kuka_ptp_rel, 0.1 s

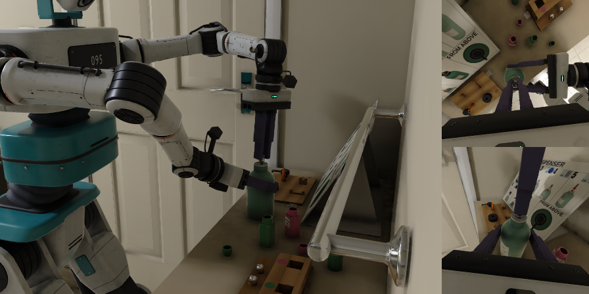R joints 90 4 -129 97 -14 -38 -59, 501 171 93, 55 72 -42, 79 -61 0, 73. L joints 100 36 -100 87 -76 85 13, 501 170 173, -6 -7 -100, -60 -79 9, 15. Torso joints 332. Base. Camera 674 -901 503, -25 93 -28, 97 25 -1

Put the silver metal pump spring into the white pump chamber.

R: PTP_REL {A1 0.01, A2 -0.07, A3 -0.01, A4 -0.05, A5 0.06, A6 0.01, A7 -0.02}
R: GRIP(63.2)
L: PTP_REL {A1 0.41, A2 -0.45, A3 -0.50, A4 1.02, A5 -1.17, A6 0.03, A7 1.56}
L: GRIP(0.3)
